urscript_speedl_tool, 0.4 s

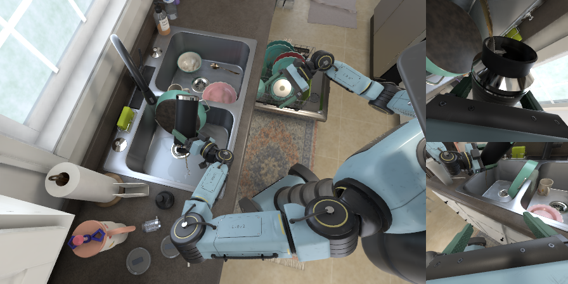R 235 799 480, -76 53 -37, -44 0 90, 110. L -140 802 320, -75 17 64, -53 -74 -42, 84. Camera 1833, -3 95 32, 100 3 0

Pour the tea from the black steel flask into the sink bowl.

speedl(in_tool([0.000, 0.000, 0.000, 0.00, 0.00, 0.00]), a=5) # right
rq_move(1) # right
speedl(in_tool([0.024, 0.029, 0.008, -0.09, 0.00, -0.67]), a=5) # left
rq_move(83) # left
